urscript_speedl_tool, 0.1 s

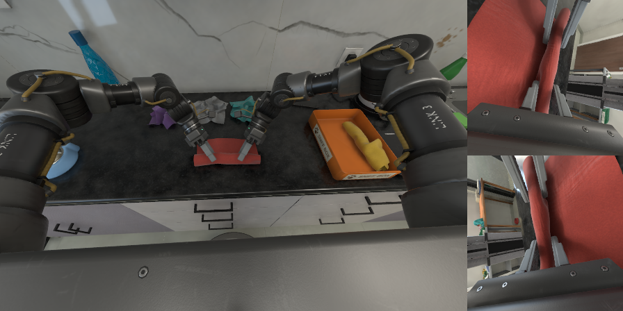R 27 497 331, -47 67 -58, -4 64 77, 26. L -79 495 327, 53 67 -53, 4 -64 -77, 26. Base. Head -3 56. Camera 527, 0 83 56, 100 0 0

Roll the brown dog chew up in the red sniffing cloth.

speedl(in_tool([0.004, 0.005, -0.008, 0.49, -0.02, 0.31]), a=5) # right
rq_move(203) # right
speedl(in_tool([0.005, -0.004, -0.008, -0.49, -0.01, -0.25]), a=5) # left
rq_move(204) # left
set_base([0.000, 0.000, 0.00])
set_head([0.00, 0.00])
